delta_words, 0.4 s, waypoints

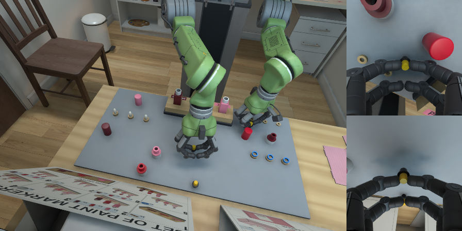R 89 530 307, 0 97 -26, 100 1 4, 8, tips 19 -13 130, 18 11 131, -18 8 129, -18 -8 129. L 302 561 469, -3 100 8, -94 0 -35, 8, tips 19 13 130, 18 -11 130, -18 -8 129, -18 8 129. Base. Camera 1326, 3 76 65, 100 -4 0

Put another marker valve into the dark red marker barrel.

R left 21 up 63 away 137 ccw 25 close 8t500501499i500497499m500500500r500500500 L left 1 up 1 away 1 tipaway 0 close 8t500499499i500503499m500500500r500500500 B500500500
